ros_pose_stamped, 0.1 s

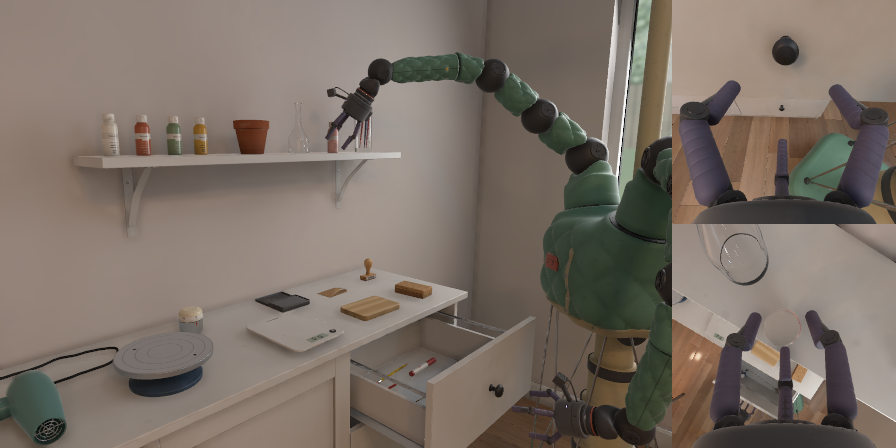R 798 -234 742, 56 -12 -82, 22 -93 29, 58. L 318 163 58, 68 -68 -29, -51 -72 48, 102. Camera 787 1218 726, 1 -99 -17, -100 -1 0
right_pose: {position: {x: 0.7976, y: -0.2340, z: 0.7422}, orientation: {x: 0.942, y: 0.148, z: 0.280, w: 0.109}}
right_gripper: {position: 0.0581}
left_pose: {position: {x: 0.3175, y: 0.1634, z: 0.0583}, orientation: {x: 0.797, y: -0.106, z: 0.472, w: 0.362}}
left_gripper: {position: 0.1017}

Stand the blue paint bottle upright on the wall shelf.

right_pose: {position: {x: 0.7934, y: -0.2332, z: 0.7496}, orientation: {x: 0.942, y: 0.148, z: 0.280, w: 0.109}}
left_pose: {position: {x: 0.3178, y: 0.1634, z: 0.0581}, orientation: {x: 0.797, y: -0.106, z: 0.472, w: 0.362}}
